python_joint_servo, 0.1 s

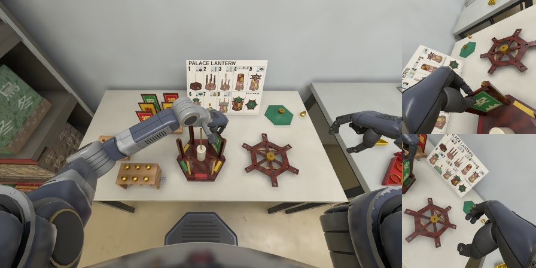R joints 94 48 -44 110 71 -104 -23, 347 -431 333, 0 1 -100, 97 26 1, 52, tips 15 13 124, 24 80 125, 7 80 125, -10 41 66, -21 39 59. L joints 22 49 -77 93 45 -61 5, 461 -69 193, 4 -5 -100, -53 85 -6, 0, tips 15 -40 125, 16 -56 126, 7 -45 64, -10 -42 58, -22 -41 52. Torso joints 681. Base. Head 0 57. Camera 102 -2 749, 54 0 -84, 0 -100 0
right.servo_j([1.645, 0.845, -0.774, 1.925, 1.247, -1.818, -0.410])
right.gripper.move(0.052)
right.move_thumb(0.015, 0.013, 0.124)
right.move_index(0.024, 0.080, 0.125)
right.move_middle(0.007, 0.080, 0.125)
right.move_ring(-0.010, 0.041, 0.066)
right.move_little(-0.021, 0.039, 0.059)
left.servo_j([0.375, 0.862, -1.353, 1.617, 0.791, -1.063, 0.085])
left.gripper.move(0.000)
left.move_thumb(0.015, -0.040, 0.125)
left.move_index(0.016, -0.056, 0.126)
left.move_middle(0.007, -0.045, 0.064)
left.move_ring(-0.010, -0.042, 0.058)
left.move_little(-0.022, -0.041, 0.052)
torso.move(0.681)
base.move(0.000, 0.000, 0.000)
head.move(0.001, 1.001)

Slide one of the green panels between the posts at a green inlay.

right.move_little(-0.022, 0.039, 0.059)
left.servo_j([0.375, 0.861, -1.353, 1.616, 0.791, -1.064, 0.086])
left.move_thumb(0.015, -0.037, 0.125)
left.move_index(0.016, -0.059, 0.126)
left.move_middle(0.007, -0.045, 0.065)
left.move_ring(-0.010, -0.041, 0.058)
left.move_little(-0.021, -0.040, 0.053)
head.move(0.003, 0.998)
